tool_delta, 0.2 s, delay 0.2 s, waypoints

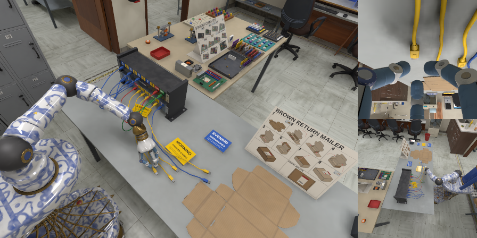R -52 894 437, 38 76 -52, 93 -32 20, 22, tips 0 -19 146, 16 9 147, -17 9 146. Base. Camera 944, 6 77 64, 100 -8 0

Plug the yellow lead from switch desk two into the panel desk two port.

R499499514500500500501t500500500i500500500m501500500
